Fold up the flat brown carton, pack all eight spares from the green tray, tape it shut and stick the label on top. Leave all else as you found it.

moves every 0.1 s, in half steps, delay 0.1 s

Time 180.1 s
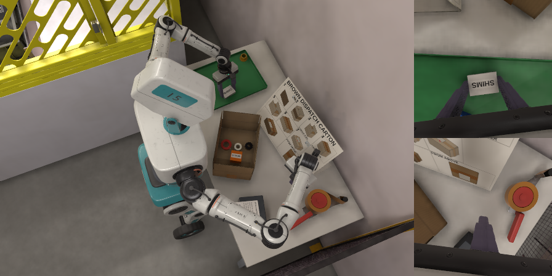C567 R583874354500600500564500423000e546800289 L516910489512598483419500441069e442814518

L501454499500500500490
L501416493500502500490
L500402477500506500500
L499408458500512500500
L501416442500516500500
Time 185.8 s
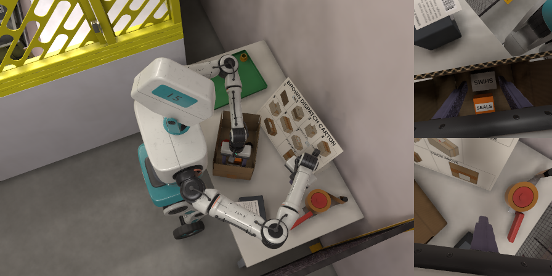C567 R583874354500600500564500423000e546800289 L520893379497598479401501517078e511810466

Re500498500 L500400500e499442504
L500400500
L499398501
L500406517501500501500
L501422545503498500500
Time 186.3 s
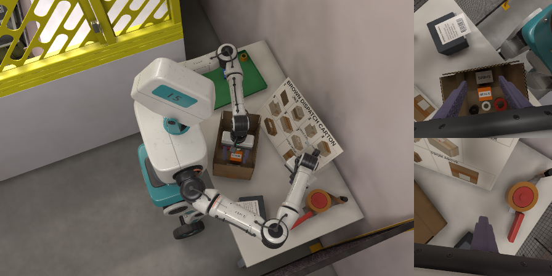C567 R583874354500600500564500423000e546800289 L520865380497598479401501517078e510796469

L501448574504496501500
L500476592506494500500e461482568
L500494600506494500500e453492577
L500498603507494501500e449500576
L498500605507494501500e446506570
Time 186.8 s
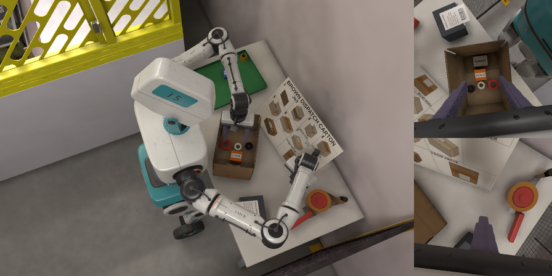C567 R583874354500600500564500423000e546800289 L520855403498599483401500512078e498792488

L501500605507494499500e440504567
L501500605507494499500e437504562
L500498603507494501500e436502555
L498500605507494501500
L500502603508494500500
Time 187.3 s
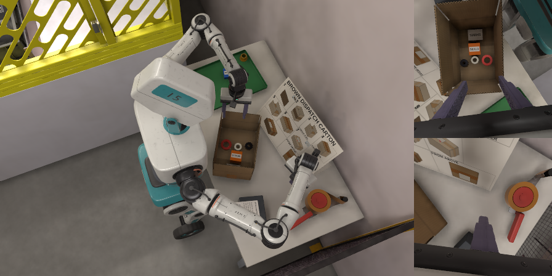C567 R583874354500600500564500423000e546800289 L519855432499599488400500506078e479794505

L498510602508496500500
L498516602507494501500
L500524600506494500500
L501534599507494499500
L500542595508494500500e449514518
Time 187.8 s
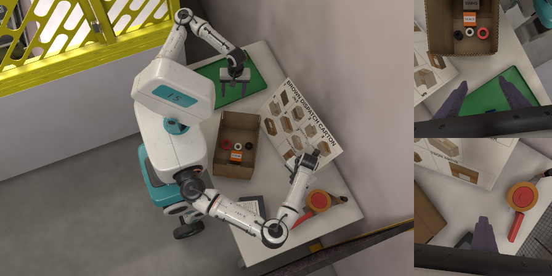C567 R583874354500600500564500423000e546800289 L519859460500600494400500501078e461799515

L500546592507494501500
L501548591507494501500
L500548592508494500500
L501548591507494499504
L501548591507494499500
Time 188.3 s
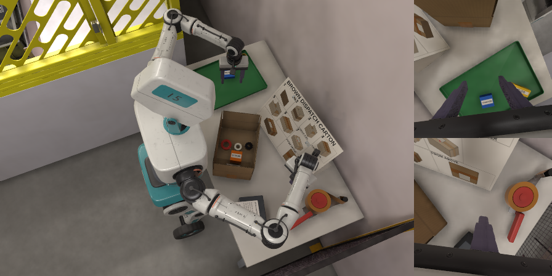C567 R583874354500600500564500423000e546800289 L519872486499600500400499495078e450804517

L500548592507494499500
L500548592506494500497e483508503
L501548591506494500500e490504502
L500548592508494500500
L499538569507494499500
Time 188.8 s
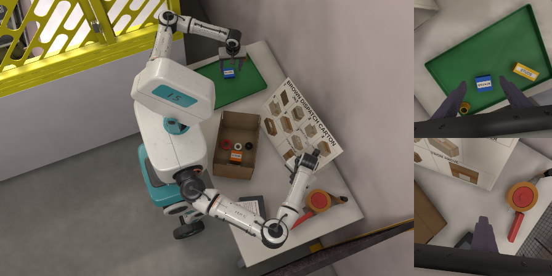C567 R583874354500600500564500423000e546800289 L519886512499600505401499490079e446807518

L500518531
L500502506
hold
hold
L500500500500500500504
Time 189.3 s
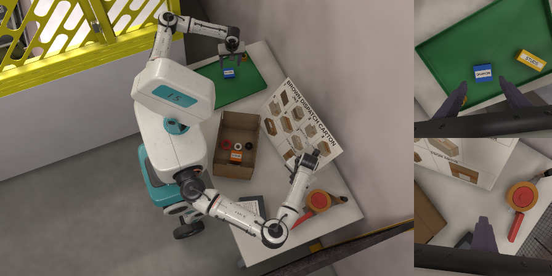C567 R583874354500600500564500423000e546800289 L519890518499600507401500488079e445808518

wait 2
L499536499
L497570497
L499572499500500500497
L500556500
L500548500
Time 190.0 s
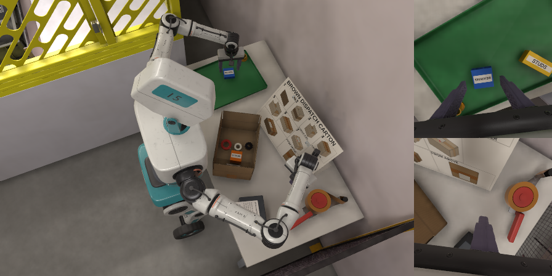C567 R583874354500600500564500423000e546800289 L518903518499600507401500488083e448812518

L499542499
L500524500
hold
hold
L500500500500500500460
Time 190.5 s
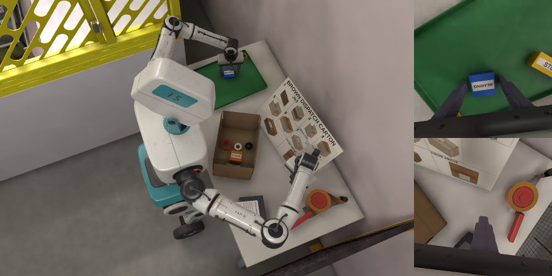C567 R583874354500600500564500423000e546800289 L518910518499600507401500488080e449814517

L500500500500500500460
L500500500500500500460
L500500500500500500490
L500492500500500500490
L500454497500500500490
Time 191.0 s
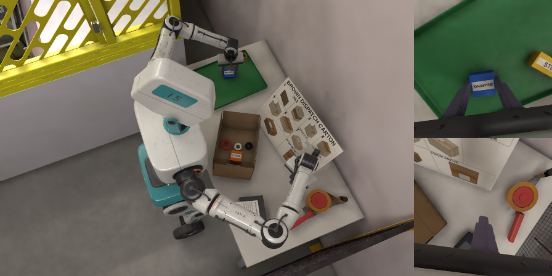C567 R583874354500600500564500423000e546800289 L518909518499600507401500488057e449814517

L501414490e487468504
L502408466500502500500
L508420441500506500500
L509434425500508503500
L509442414500508503500
